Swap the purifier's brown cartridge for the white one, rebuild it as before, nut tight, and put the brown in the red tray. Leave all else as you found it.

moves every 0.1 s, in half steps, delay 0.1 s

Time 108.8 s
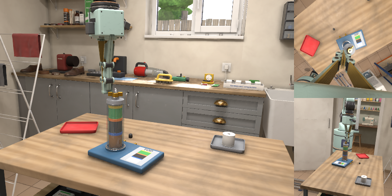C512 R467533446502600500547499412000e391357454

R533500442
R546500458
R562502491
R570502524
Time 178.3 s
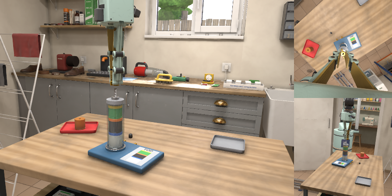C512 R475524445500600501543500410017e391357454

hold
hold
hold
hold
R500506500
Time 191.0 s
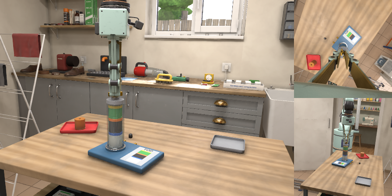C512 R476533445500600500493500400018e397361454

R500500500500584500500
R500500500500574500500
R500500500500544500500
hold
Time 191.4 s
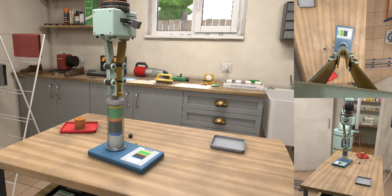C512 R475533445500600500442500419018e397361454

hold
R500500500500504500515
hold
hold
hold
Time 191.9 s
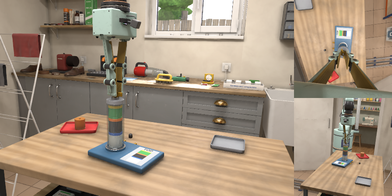C512 R476533445500600500441500419023e397361454

hold
hold
hold
hold
R500480502500500500505
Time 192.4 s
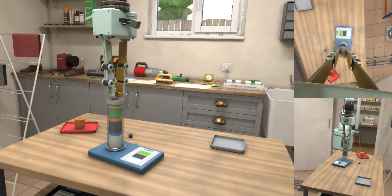C512 R476533445500600500440500420033e397361454

R499460506
R494446517
R495450530
R496480550
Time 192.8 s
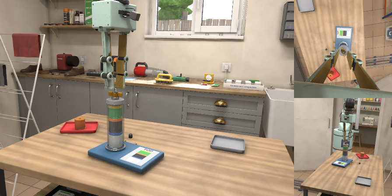C512 R475525447500600500440500420038e390356456

R498516565
R504554573
R509574572
R514584567502500499497
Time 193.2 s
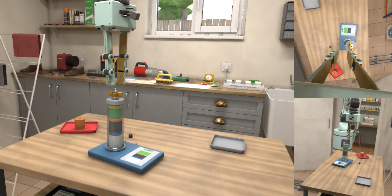C512 R475528459500600499440499420038e393358462

R518588560
R519590554
R522592551
R526596546
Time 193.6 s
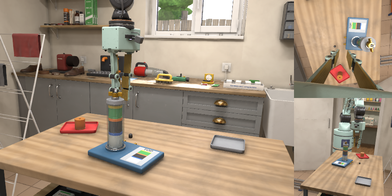C512 R479549474499600499440499420035e410372471

R527596542
R526594535
R524588529
R516572518
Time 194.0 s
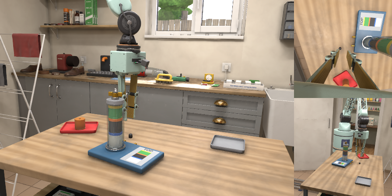C512 R483566481499600499440499420035e420383476

R510548509
R504522501
hold
hold
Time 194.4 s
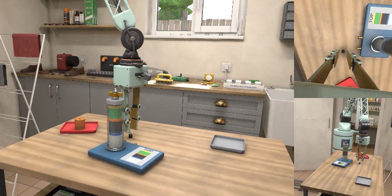C512 R486578484500600500440500420035e427391478

R500500500
R502500500500500500500
hold
R500500500
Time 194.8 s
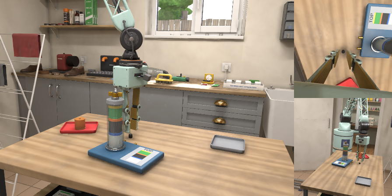C512 R486578484500600500440500420035e427391478

hold
hold
R500514498
R501528496
R503530497
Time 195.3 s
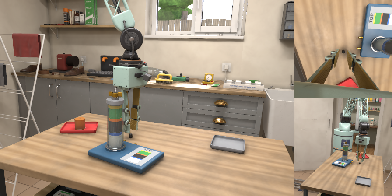C512 R486578484500600500440500420035e427391478

R502520499500500500465
R500510500
R500508500
hold
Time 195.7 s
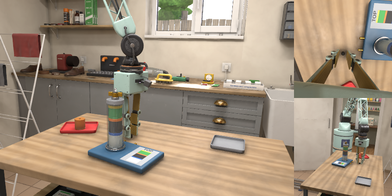C512 R486584483500600500440500420019e430395478

hold
hold
hold
hold
R500478500
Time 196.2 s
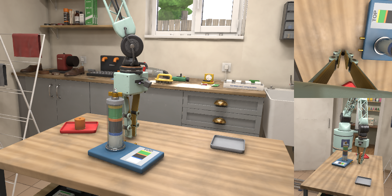C512 R486584483500600500440500420015e430395478

R500454500
R497422497
R498404491
R496390484
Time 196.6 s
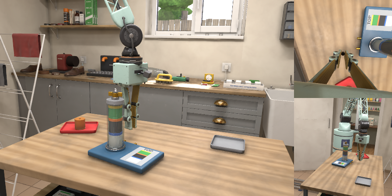C512 R486569483501600500440501420015e422385476

R494390476
R490394467
R488396458
R487400445
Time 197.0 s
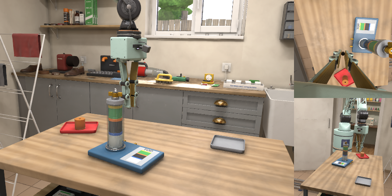C512 R484546476501600500440501420015e408370471

R483406436
R480418425
R478428416
R476446407
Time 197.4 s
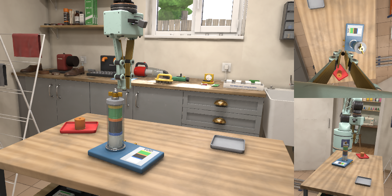C512 R480529463501600501440501420015e398362465

R476464407
R481490427
R489510454
R495514480
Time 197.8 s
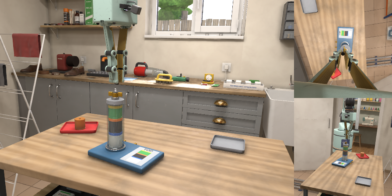C512 R476524446500600502440502420015e391357454

hold
hold
hold
hold
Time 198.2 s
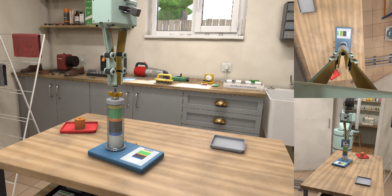C512 R476525445500600500440500420015e392357454

hold
R500506498
R500512498
R500514498
R500512500
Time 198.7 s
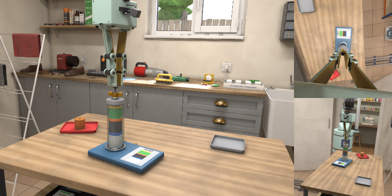C512 R476526445500600500440500420015e393358454

R500514500
R500516500
R500516500
R500518500
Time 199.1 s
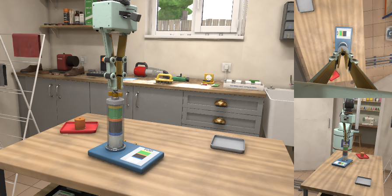C512 R476528445500600500440500420015e394359454

R500520500
hold
hold
hold
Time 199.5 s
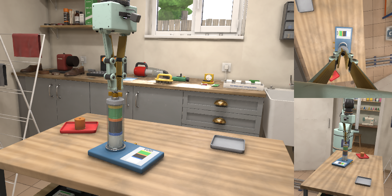C512 R476529445500600500440500420015e394359454

R500506500
R500498500
hold
R500496500
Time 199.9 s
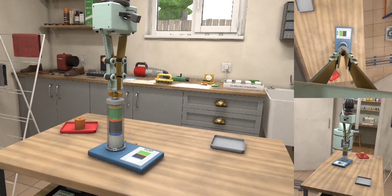C512 R476529445500600500440500420014e394359454

hold
hold
R500500500
hold
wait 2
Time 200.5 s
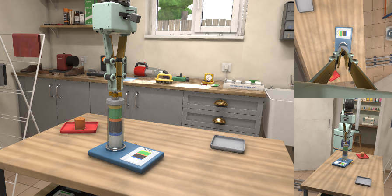C512 R476529445500600500440500420014e394359454

R500500500500500500514
hold
hold
hold
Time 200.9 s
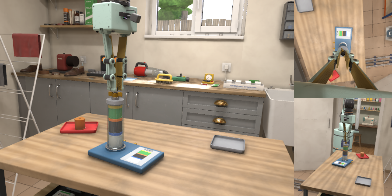C512 R476529445500600500440500420029e394359454

hold
hold
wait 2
R500480500500500500540
R498458500500500500540
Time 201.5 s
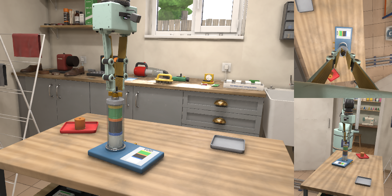C512 R476528445500600500440500420029e393359454

R487432501500500500540
R477422502500500500540
R457420506500500500540
R445428507500500500540
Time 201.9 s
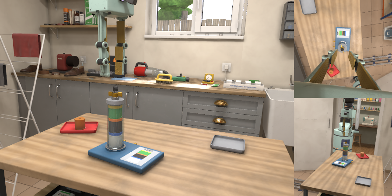C512 R471512445501600500440500420066e381351455

R451446506501500502534
R468464504
R487484501
hold
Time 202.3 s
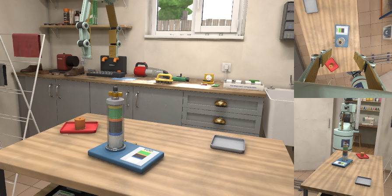C512 R463503446501600500440501420100e371345456

hold
hold
hold
hold
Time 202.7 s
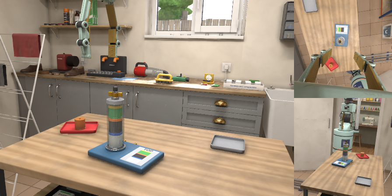C512 R463503446500600500440500420100e371345456

hold
hold
hold
hold
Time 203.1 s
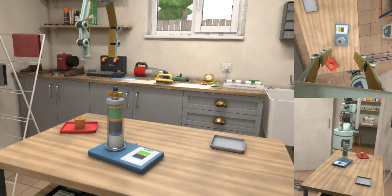C512 R463504446500600500440500420100e372345456

hold
hold
